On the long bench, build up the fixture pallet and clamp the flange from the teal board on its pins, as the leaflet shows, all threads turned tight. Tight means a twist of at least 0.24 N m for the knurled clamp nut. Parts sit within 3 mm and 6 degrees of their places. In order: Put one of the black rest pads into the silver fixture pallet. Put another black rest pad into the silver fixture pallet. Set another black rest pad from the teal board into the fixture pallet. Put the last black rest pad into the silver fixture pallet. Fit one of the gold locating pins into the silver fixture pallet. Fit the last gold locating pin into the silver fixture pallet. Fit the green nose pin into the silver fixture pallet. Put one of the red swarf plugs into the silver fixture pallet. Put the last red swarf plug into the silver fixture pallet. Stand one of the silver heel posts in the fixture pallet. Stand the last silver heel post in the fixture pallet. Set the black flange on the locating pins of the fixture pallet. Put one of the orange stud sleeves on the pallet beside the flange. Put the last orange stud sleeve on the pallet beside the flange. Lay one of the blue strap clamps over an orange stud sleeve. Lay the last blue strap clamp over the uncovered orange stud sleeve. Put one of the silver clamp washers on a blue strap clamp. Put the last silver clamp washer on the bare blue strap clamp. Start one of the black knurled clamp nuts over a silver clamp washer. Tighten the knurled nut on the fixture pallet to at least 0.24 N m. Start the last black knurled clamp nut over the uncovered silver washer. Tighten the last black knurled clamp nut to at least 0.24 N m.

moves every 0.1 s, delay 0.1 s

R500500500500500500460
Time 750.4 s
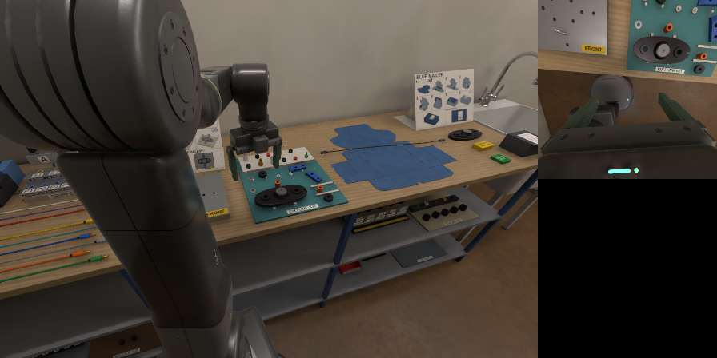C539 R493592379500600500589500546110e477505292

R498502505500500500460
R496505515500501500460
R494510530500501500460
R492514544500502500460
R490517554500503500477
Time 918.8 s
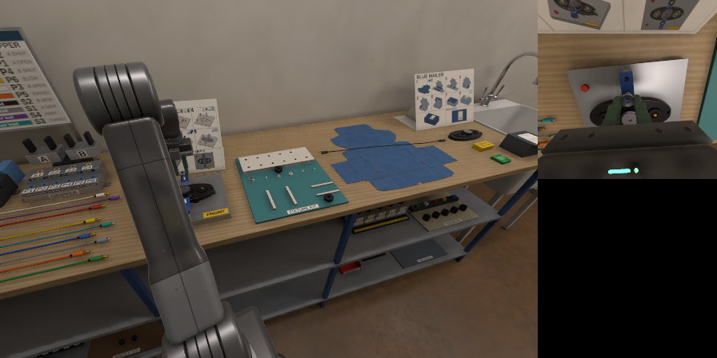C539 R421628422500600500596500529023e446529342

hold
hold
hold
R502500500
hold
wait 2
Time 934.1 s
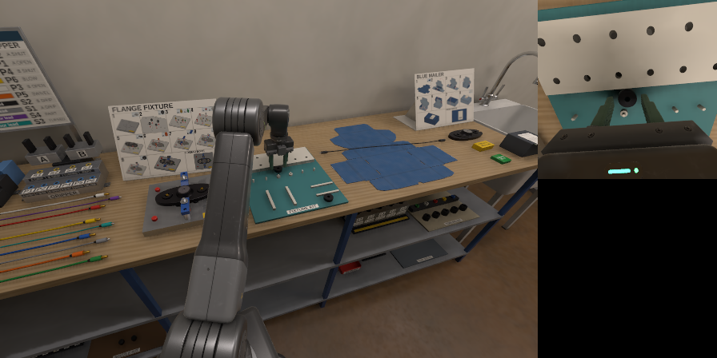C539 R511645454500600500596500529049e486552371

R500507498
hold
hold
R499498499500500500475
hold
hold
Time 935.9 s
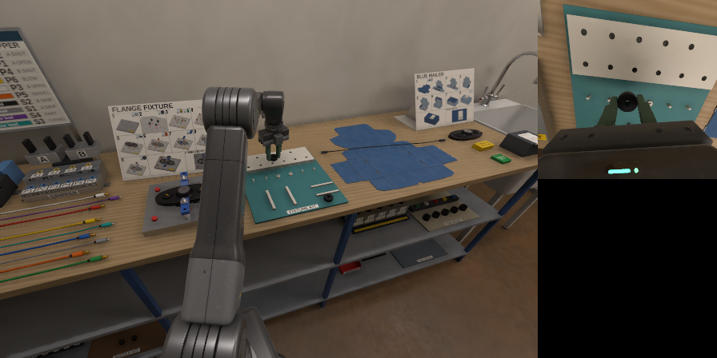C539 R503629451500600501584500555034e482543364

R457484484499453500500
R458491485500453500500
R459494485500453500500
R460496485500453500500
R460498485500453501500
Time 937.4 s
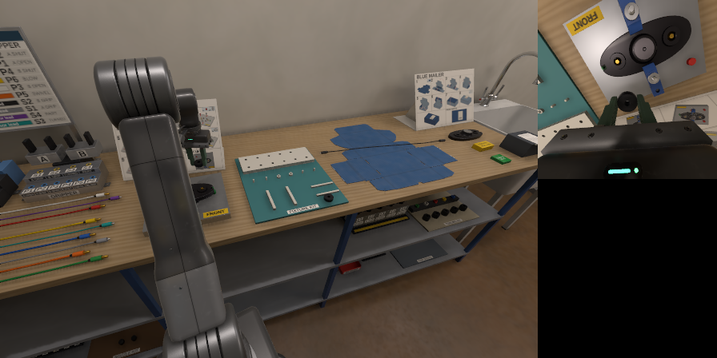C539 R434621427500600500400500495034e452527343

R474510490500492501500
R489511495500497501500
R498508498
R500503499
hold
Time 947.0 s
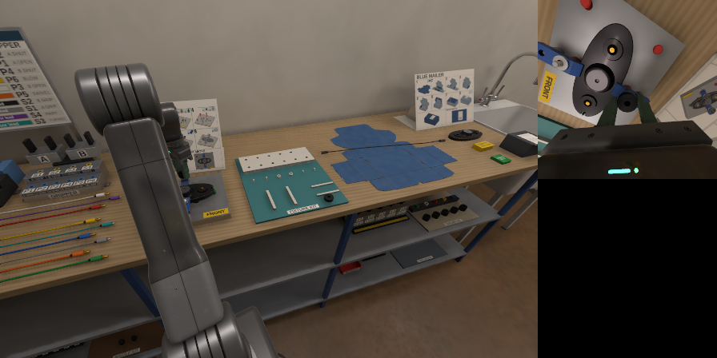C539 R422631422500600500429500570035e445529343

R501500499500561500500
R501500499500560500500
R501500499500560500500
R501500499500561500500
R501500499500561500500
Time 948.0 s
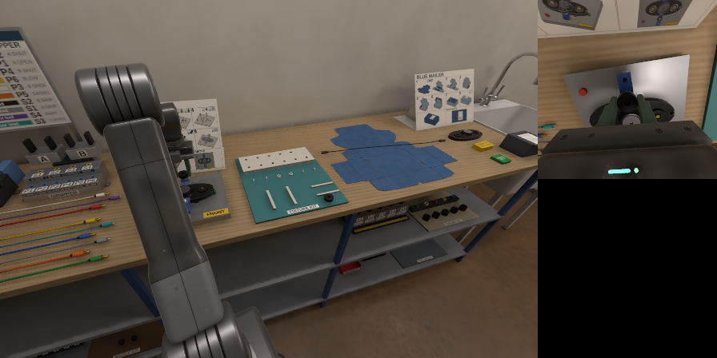C539 R422631422500600500599500512035e445529343

R501500499500560500500
R501500499500561500500
R501500499500561500500
R501500499500560500500
R501500499500560500500
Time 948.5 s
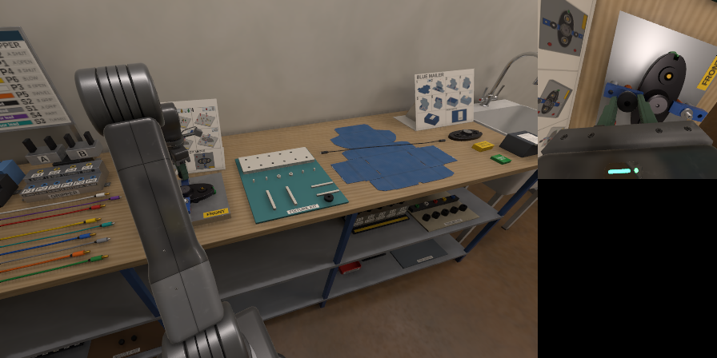C539 R422631422500600500554500416035e445529343

R501500499500561500500
R501500499500561500500
R501500499500560500500
R501500499500556500510
R501500499500536500508
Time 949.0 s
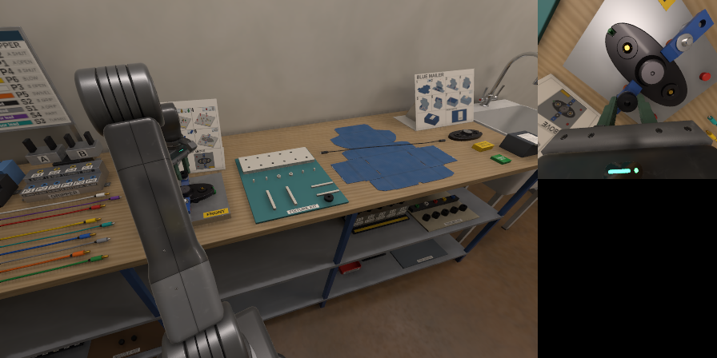C539 R422631422500600500439500420035e445529343

hold
R501500499500502500500
hold
hold
R500499499500495500500
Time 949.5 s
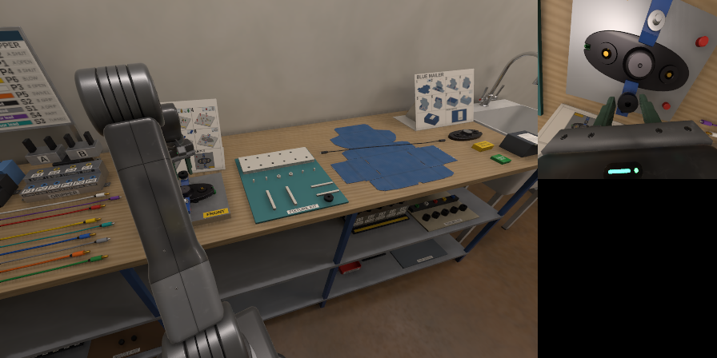C539 R422631422500600500423500436043e445529343

R500499499500475500500
R500499499500453500500
R500499499500442500500
R500499499500440500500
R501499499500439500500
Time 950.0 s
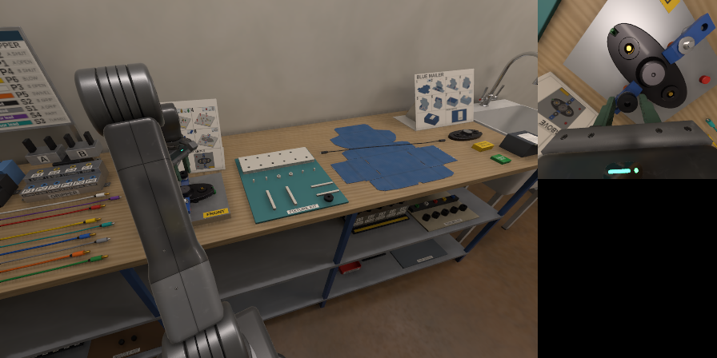C539 R422631422500600500482500402043e445529343

R501499499500439500500
R501499499500440500500
R500499499500440500500
R500499499500439500500
R500499499500439500500
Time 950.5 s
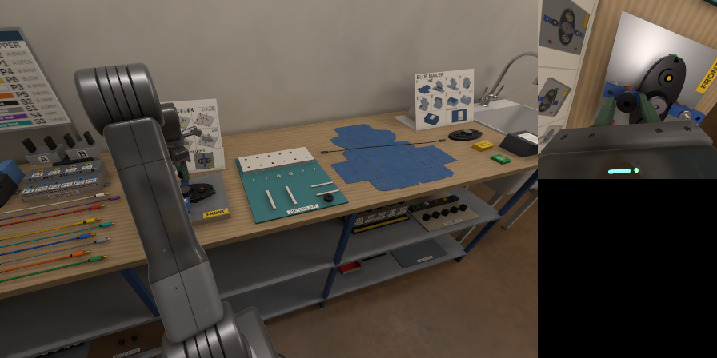C539 R422631422500600500574500432043e445529343

R500499499500440500500
R500500500500440500500
R501500500500440500500
R501499499500440500500
R501499498500439500500
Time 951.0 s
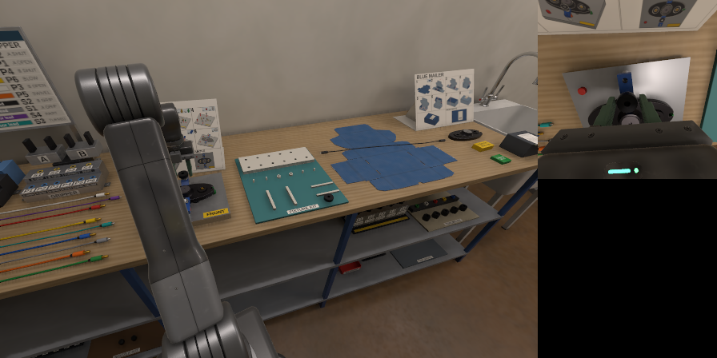C539 R422631422500600500588500547043e445529343

R500499499500439500500
R500499499500440500500
R500499499500440500500
R500499499500439500500
R500500499500439500500
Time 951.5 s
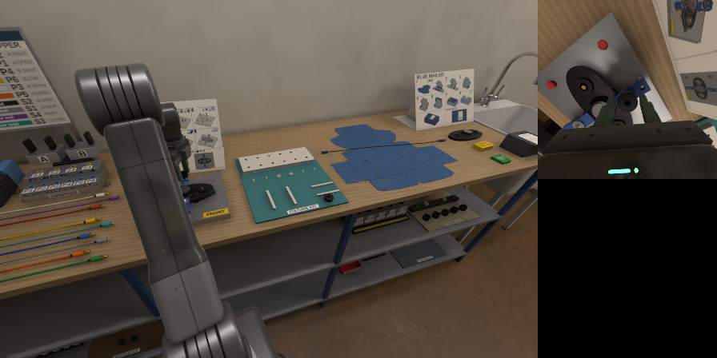C539 R422631422500600500496500600043e445529343

R501500499501440500500
R501499499501440500500
R500499499500440500500
R500499500500440500500
R500499500500439500500
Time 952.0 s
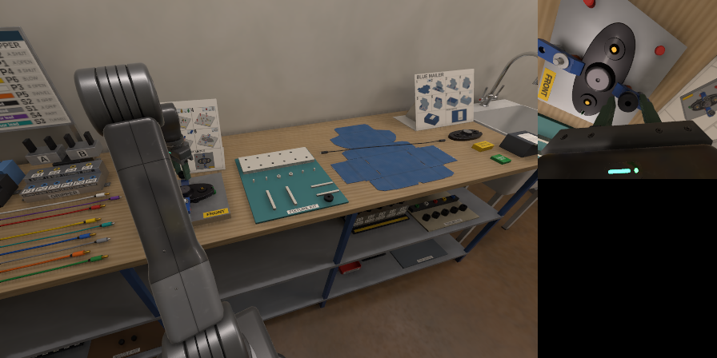C539 R422631422500600500414500550043e445529343

R501499499500443500481
R501500498500464500500
hold
R500499499
hold
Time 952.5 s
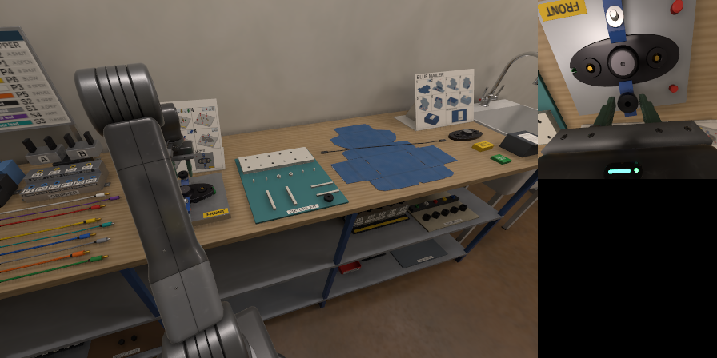C539 R422631422500600500403500476037e445529343

R501499500500500500500
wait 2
R501499500500525500500
R501499500500550500500
R501499500500560500500
R501499500500561500500
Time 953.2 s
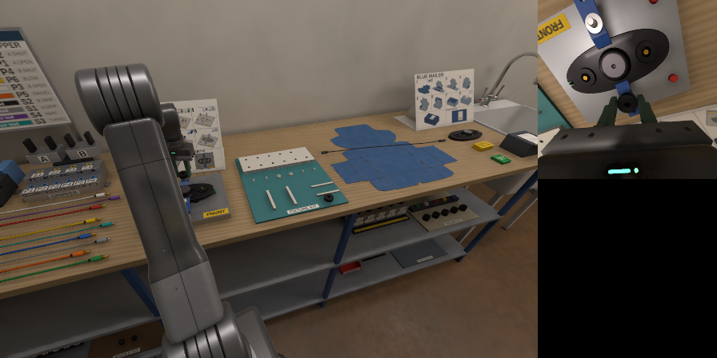C539 R422631422500600500401500511035e445529343

R501499500500561500500
R501499500500561500500
R501499500500562500500
R502499499500562500500
R502499499500561500500
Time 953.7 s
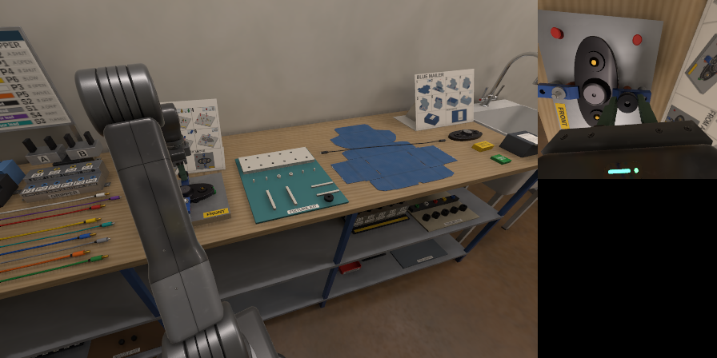C539 R422631422500600500466500594035e445530343

R502499499500561500500
R502499499500562500500
R502499499500562500500
R502499499500561500500
R502499498500561500500
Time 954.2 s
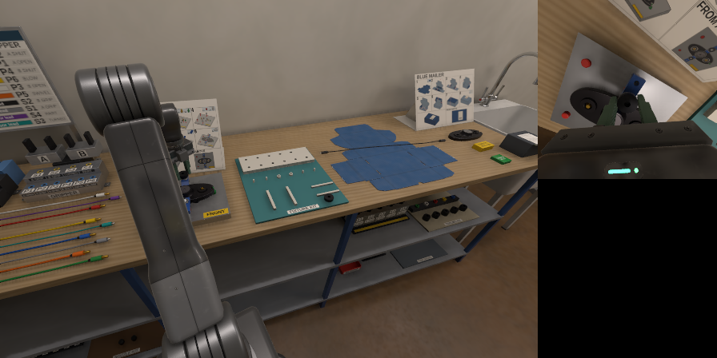C539 R422631422500600500577500563035e445530343

R502499498500561500500
R501499498500561500500
R501499498500562500500
R501499498500562500500
R501499498500561500500
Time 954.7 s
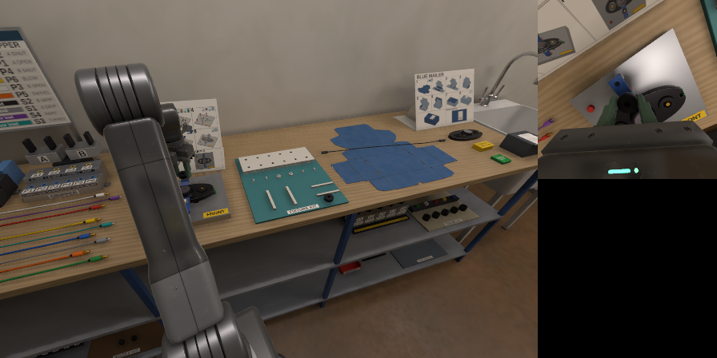C539 R422631422500600500595500469035e445529343

R501499498500561500500
R501499498500561500500
R500499499500561500500
R500499499500561500500
R500499499500561500500
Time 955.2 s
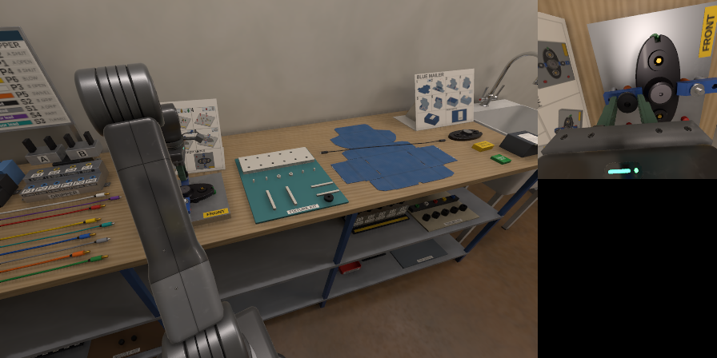C539 R422631422500600500502500400035e445530343

R500499499500561500500
R500499499500557500510
R500499499500536500507
hold
R500499500500502500500
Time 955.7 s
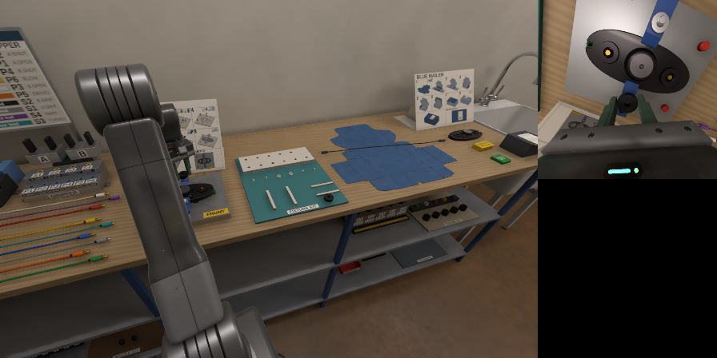C539 R422631422500600500424500435039e445530343

R501499499500496500500
R501499499500475500500
R501499499500453500500
R500499499500442500500
R500500499500439500500
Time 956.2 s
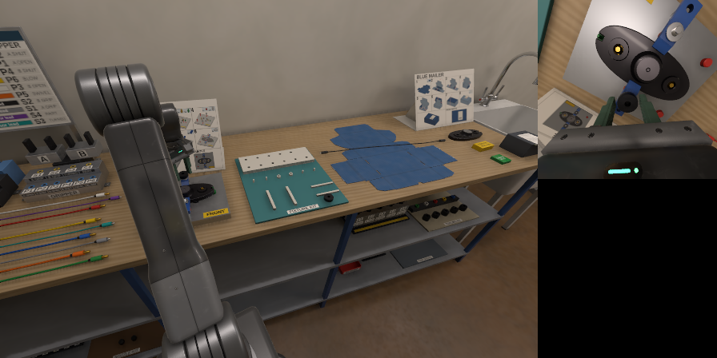C539 R422631422500600500451500413042e445530343

R500499499500439500500
R501499499500440500500
R501499499500440500500
R500499499499439500500
R500499499499439500500
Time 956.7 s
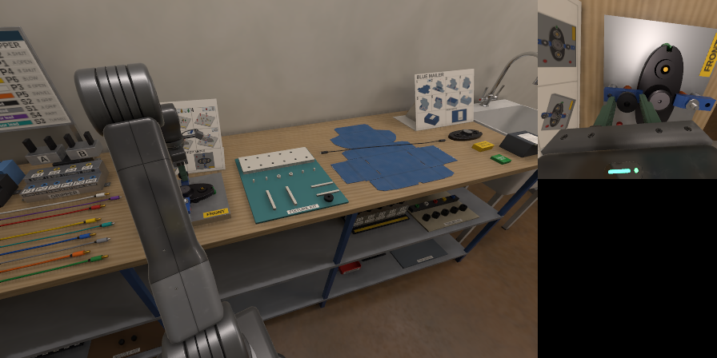C539 R422631422500600500566500425042e445530343

R500500499500440500500
R501500499500440500500
R501499499500440500500
R500499499500440500500
R500499499500439500500
